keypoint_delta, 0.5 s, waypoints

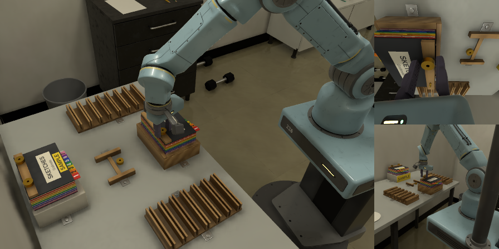R -49 630 656, 0 100 0, -68 0 -73, 30. Base. Camera 1507, 3 67 74, 100 -5 0

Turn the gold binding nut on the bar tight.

R516500497446500511550500490 B500500500
